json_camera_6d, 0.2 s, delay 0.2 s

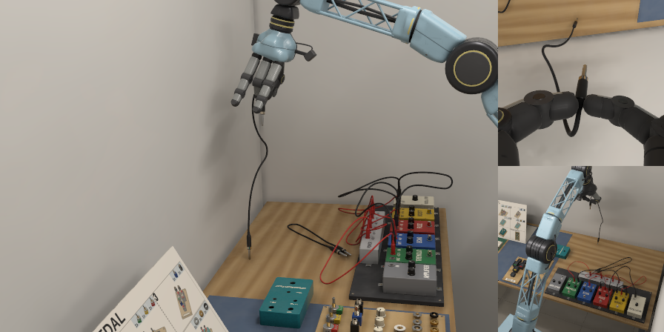R 38 -172 1610, -22 92 33, -42 21 -88, 4, tips 0 -15 159, 30 107 171, 0 13 161, -30 103 174. Base. Camera 722, -5 -96 -27
{"arm": {"position": [0.038, -0.172, 1.610], "rotation": [0.881, 0.334, -0.334, -0.416, 0.215, -0.883], "gripper": 0.004, "thumb": [0.000, -0.015, 0.159], "index": [0.030, 0.107, 0.171], "middle": [0.000, 0.013, 0.161], "ring": [-0.030, 0.103, 0.174]}, "base": [0.000, 0.000, 0.000]}

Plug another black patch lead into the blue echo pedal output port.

{"arm": {"position": [0.098, -0.143, 1.631], "rotation": [0.840, 0.341, -0.421, -0.505, 0.210, -0.837], "gripper": 0.000, "thumb": [0.000, -0.001, 0.150], "index": [0.030, 0.109, 0.170], "middle": [0.000, -0.009, 0.147], "ring": [-0.030, 0.108, 0.170]}, "base": [0.000, 0.000, 0.000]}
